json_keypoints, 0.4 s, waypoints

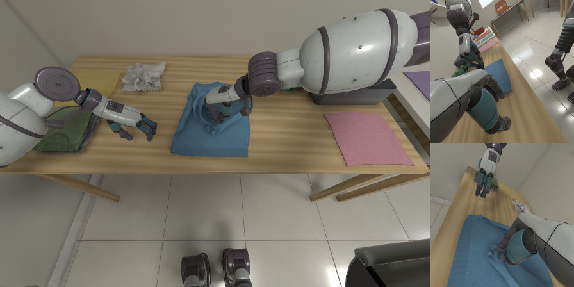R 591 -61 892, 0 0 -100, 58 82 0, 0, tips 20 48 154, 29 59 154, 6 63 155. L 552 238 880, 0 1 -100, 3 100 1, 50, tips 21 -23 153, 29 -93 154, 6 -94 155. Base. Head -6 60. Camera 200 -7 1382, 50 -5 -86, -11 -99 0
{"right": {"points": [590.1, -61.2, 1012.0, 584.9, -69.3, 892.0, 596.4, -52.9, 892.0], "thumb": [20.0, 48.4, 153.8], "index": [28.5, 59.0, 153.6], "middle": [6.2, 62.5, 154.7]}, "left": {"points": [551.5, 237.3, 999.7, 552.8, 273.2, 880.0, 550.6, 203.1, 879.4], "thumb": [21.3, -22.9, 153.0], "index": [29.5, -93.2, 154.3], "middle": [5.8, -93.5, 154.6]}, "base": [0.0, 0.0, 0.000], "head": [-0.106, 1.044]}

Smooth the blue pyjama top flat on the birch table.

{"right": {"points": [590.8, -101.9, 1010.5, 585.5, -110.1, 890.5, 597.2, -93.5, 890.6], "thumb": [24.9, 80.2, 140.3], "index": [28.7, 41.3, 145.7], "middle": [6.9, 53.1, 149.9]}, "left": {"points": [551.5, 237.2, 999.7, 552.8, 273.2, 880.0, 550.6, 203.0, 879.5], "thumb": [21.4, -22.8, 152.9], "index": [29.5, -93.2, 154.1], "middle": [5.8, -93.6, 154.6]}, "base": [0.1, 0.1, 0.000]}
